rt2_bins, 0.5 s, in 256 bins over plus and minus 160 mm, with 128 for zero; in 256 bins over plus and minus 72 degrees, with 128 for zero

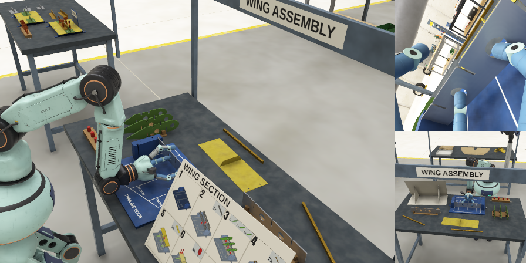R 475 -199 76, 100 0 0, 0 0 -100, 84, tips 0 -50 147, 44 25 147, -44 25 147. Base. Camera -25 -1228 939, 42 72 -54, 86 -50 1

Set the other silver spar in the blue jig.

0 100 129 166 128 128 128 104 128 128 128 128 128 128 128 128 128 128 128 128
